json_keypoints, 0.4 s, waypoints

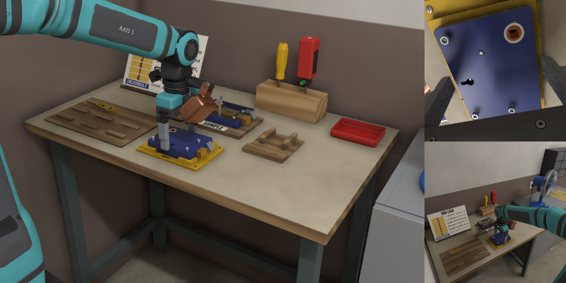R 512 -95 35, 0 0 -100, 99 -14 0, 104. Camera -406 -599 582, 80 36 -47, 41 -91 0
{"arm": {"points": [512.6, -94.4, 155.3, 450.8, -85.7, 35.5, 573.3, -103.3, 35.1]}}

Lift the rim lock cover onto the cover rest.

{"arm": {"points": [510.1, -98.0, 156.5, 450.0, -89.9, 35.9, 572.6, -106.1, 37.1]}}
